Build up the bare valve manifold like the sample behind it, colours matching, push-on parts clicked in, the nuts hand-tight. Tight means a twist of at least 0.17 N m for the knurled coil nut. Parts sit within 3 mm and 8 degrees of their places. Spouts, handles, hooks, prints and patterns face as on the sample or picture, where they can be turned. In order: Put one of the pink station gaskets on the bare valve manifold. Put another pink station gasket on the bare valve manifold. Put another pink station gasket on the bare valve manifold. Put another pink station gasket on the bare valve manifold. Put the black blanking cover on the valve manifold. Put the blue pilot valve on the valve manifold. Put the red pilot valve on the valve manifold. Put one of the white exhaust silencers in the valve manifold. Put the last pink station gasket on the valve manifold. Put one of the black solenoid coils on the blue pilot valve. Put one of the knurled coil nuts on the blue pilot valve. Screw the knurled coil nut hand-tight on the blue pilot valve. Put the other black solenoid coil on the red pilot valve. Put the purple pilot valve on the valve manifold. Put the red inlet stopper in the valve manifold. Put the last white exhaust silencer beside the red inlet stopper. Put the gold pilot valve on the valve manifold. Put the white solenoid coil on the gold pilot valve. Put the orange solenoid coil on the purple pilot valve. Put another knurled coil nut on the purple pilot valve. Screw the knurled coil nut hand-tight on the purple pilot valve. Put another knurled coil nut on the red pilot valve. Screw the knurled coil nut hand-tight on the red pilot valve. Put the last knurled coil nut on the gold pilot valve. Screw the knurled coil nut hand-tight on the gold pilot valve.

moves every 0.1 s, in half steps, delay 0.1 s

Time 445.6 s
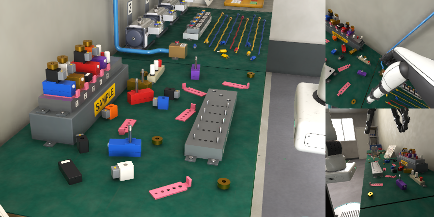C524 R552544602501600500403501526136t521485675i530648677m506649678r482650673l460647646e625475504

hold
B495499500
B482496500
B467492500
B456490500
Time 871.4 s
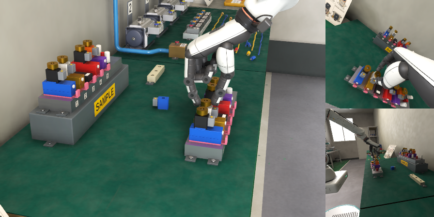C524 R526597484500600499403500524008t515546677i527587679m509563600r486558588l469557579e651493510

Rt501499499i499502499
Rt499496499i499505499
Rt497496500i501504500
Rt491498500i507501500
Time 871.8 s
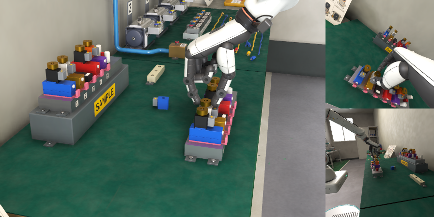C524 R527597484500600499403500524011t522544677i522589678m510563600r486558588l469557579e651493510

Rt485503500i513497500
Rt484508500i516493500
Rt489509500i511492500
Rt498510499i503490499
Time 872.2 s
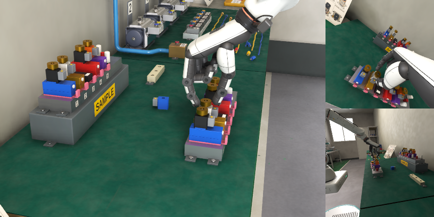C524 R527597484500600499403500524010t508544677i535588678m509563600r486558588l469557579e651493510

Rt507512499i496488498
Rt510513498i493486496
Rt511508499i494491497
Rt511508499i495492497
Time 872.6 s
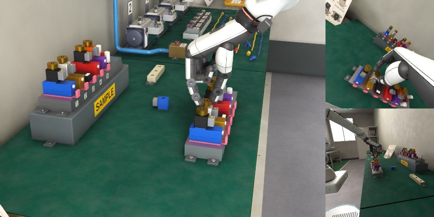C524 R527597484500600499403500524000t506553677i537579678m509563600r486558588l469557579e651493510

Rt512508499i495492497
Rt512509497i494492496
Rt513509497i493491496
Rt513510496i493490495
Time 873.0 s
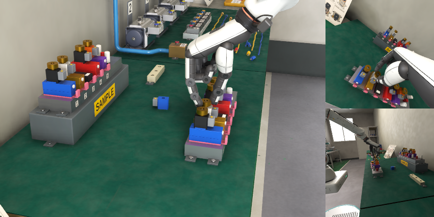C524 R527597484500600499403500524002t510550677i534583679m509563600r486558588l469557579e651493510

Rt512512496i494489496
Rt511513496i495488496
Rt510514496
Rt503499500i497501500
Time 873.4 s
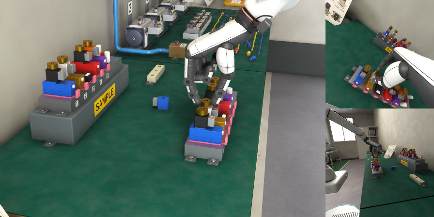C524 R526597484500600499403500524007t517546677i526586679m509563600r486558588l469557579e651493510

Rt501496500i499504500
Rt500496499
Rt496497499i505502499
Rt489501500i512499500
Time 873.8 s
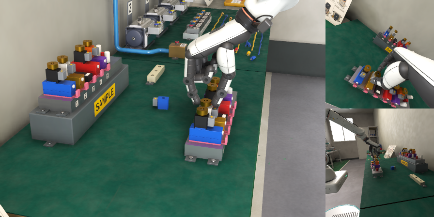C524 R527597484500600499403500524013t521543677i522590679m510563600r486558588l469557579e651493510

Rt484506500i516495500
Rt485509500i513492500
Rt494510499i506491499
Rt504512499i498489498
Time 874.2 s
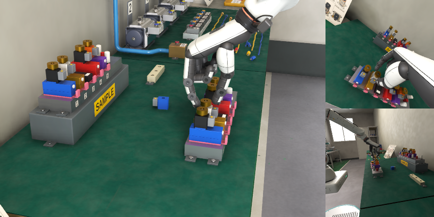C524 R527597484500600499403500524007t505546677i538586679m509563600r486558588l469557579e651493510

Rt510513499i494487497
Rt512508500
Ri495491497
Rt512508499i495491497
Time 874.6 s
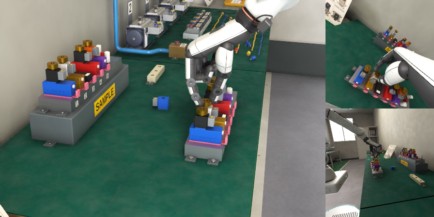C524 R527597484500600499403500524000t506553677i537580679m509563600r486558588l469557579e651493510

Rt512508498i493492496
Rt514508497i493491496
Rt515509496i493491495
Rt516510497i494490496
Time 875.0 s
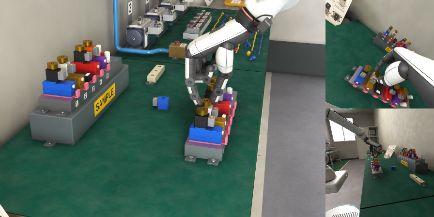C524 R527597484500600499403500524001t507551677i534582679m509563600r486558588l469557579e651493510

Rt516512497i494489496
Ri495488496
Rt511513496
Rt510507498i498493498
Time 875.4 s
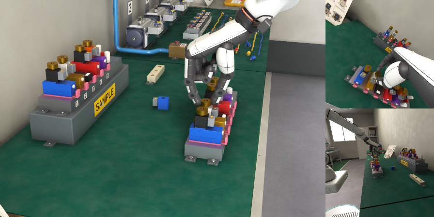C524 R526597484500600499403500524006t512547676i525586679m509563600r486558588l469557579e651493510

Rt510498500i499502500
Rt510495500i499506500
Ri499505500
Rt502497500
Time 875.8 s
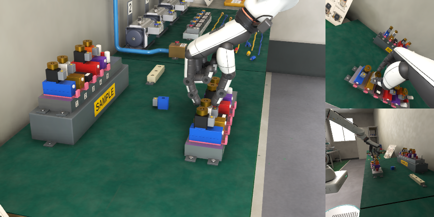C524 R526597484500600499403500524010t518545676i523588679m509563600r486558588l469557579e651493510

hold
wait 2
Rm499499504r500500503l500499502
Rm499498506r500498504
Rt500501500i500497499m499499505r499499505l501498505
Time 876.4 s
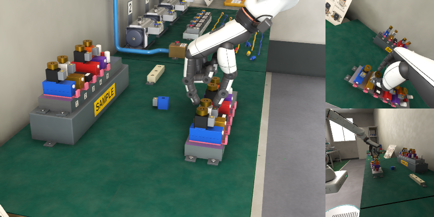C524 R527597484500600499403500524015t522541676i522591679m509563600r486558589l469557579e651493510

R501500502t500504500i500493499l501499504
R500500504
Rt499504500i499500500
Rt499500500i500499500
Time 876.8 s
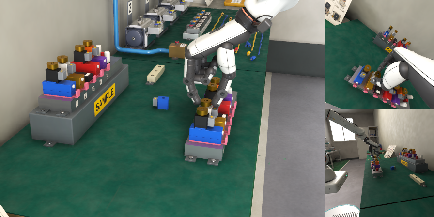C524 R526597484500600499403500524010t522543676i522588678m509562605r486557594l470555584e651493510

Rt500510497i501489497m500500498r500501498l500500498
Rt501520494i503478493m500499495r500500496l501500496
Rt502526492i504473490r500500496l501501496
R501502502500506500500m500500495r500500496l501501496
R502504503500512500500t503526491i505474490m500500495r500500496l501501496
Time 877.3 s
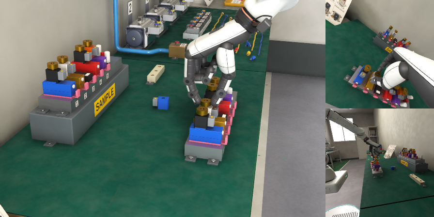C524 R526597484500600499403500524007t521545676i522586678m509561602r486557590l470556581e651493510

R502506503500516500500r500501496
R502506503500520500500m500500496r500501496l500501497
R501504502499520498500m500500496r500501496l500501497
R503504501499520498500
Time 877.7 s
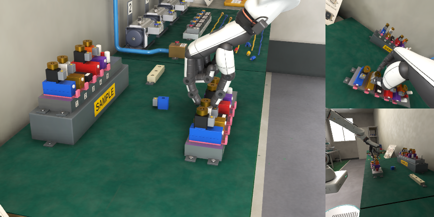C524 R526597484499600499406499535007t520545676i524585678m509562596r486558586l470557577e650493509

R501504502502520499500t506526491m500500496r500501496l500501497
R502504503502520499500
R502504503500518500500t508526492m500501497r500501497l500501498
R502504503500518500500t509526492m500502498r499502498l500501499
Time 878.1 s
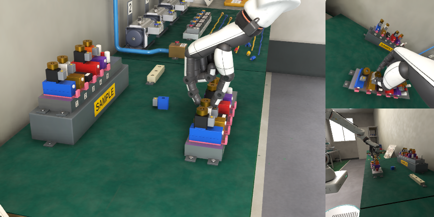C524 R526597484499600499412499548007t518545676i524585678m509562592r486558581l469558573e647493508

R502504503502516499500
R504504502502512499500t511527492m500501499r499502499
R504504502499508498500
R502506503499508498500
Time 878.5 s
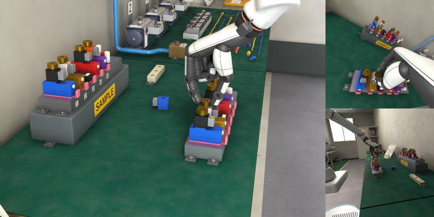C524 R526597484498600499417499556008t517545676i525585678m509564590r486560579l469559572e645493507

R503506505500508500500t512527491
R505504504502508499500
R504504502502508499500
R501498502500500500500t513527491
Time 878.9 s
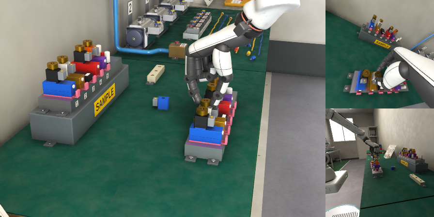C524 R526597484498600499420499560008t518545676i525585678m509564589r485561579l469559572e644493507

hold
Rt514527491i502475491
hold
hold
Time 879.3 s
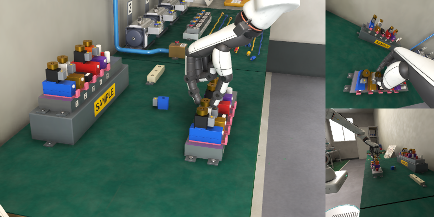C524 R526597484498600499420499559008t518545676i525585678m509564589r485561579l469559572e644493507

Rt512525492i501477492
R501498502t506511497i500490497
Rt499500500i501500500
Rt500499500i501501500
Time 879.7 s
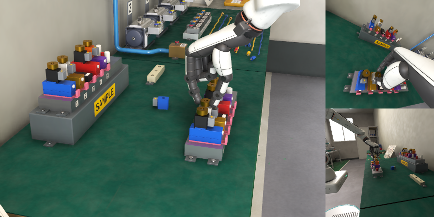C524 R526597484498600499420499559009t519545676i523586678m509564589r485561579l469559572e645493507

R501496502t501499500i501502500
Rt502498500i500502500
Rt502497500i500503500
Rt502495500i498506500m500498507r500500504l501498505
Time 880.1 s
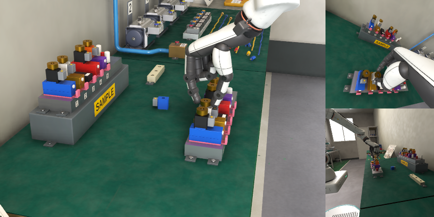C524 R526597484498600499420499560013t518542676i525588678m509564589r485561579l469559572e644493507

Rt502497500m500499508r500498505l500498504
Ri497503499m500500508r500497510l501497508
Rt501499500i498502499m500501506r500499506l500499505
R501490502t501493500i499507500m500501505r500500505l500500504
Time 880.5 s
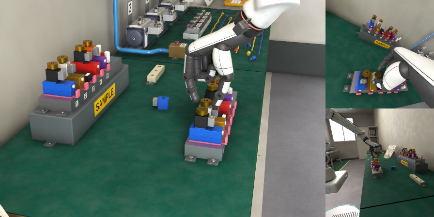C524 R526596484498600499420499560019t521538676i523594678m509562597r486558585l469557577e644493507

R501478502t500488500i499513500m500500503r500500503l501500502
R501464502t500484500i499516500m500500503r500500503l501500502
R501454502t500483500i500516500m500500503r500500503l501500502
R503446501m500499504r500499502l501500502
